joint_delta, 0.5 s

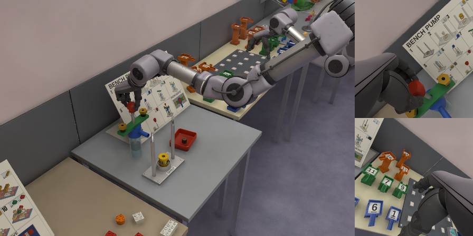R joints 19 -7 94 -7 -76 0, 580 -230 272, 0 0 -100, 100 0 0, 96, tips 15 -12 123, 26 105 124, 5 106 125, -16 106 122, -40 102 103. L joints 34 24 61 26 -61 -10, 636 486 258, 0 0 -100, -100 -5 0, 30, tips 15 -24 124, 22 -69 125, 5 -69 125, -11 -40 60, -27 -38 55. Torso joints 647. Base. Camera -270 1100 966, 60 -56 -58, -68 -73 1

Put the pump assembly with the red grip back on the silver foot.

R500500499500501500500t500500500 L502508538500464515484t505460484i498519494m500522491r500499496l500498496 B500500500
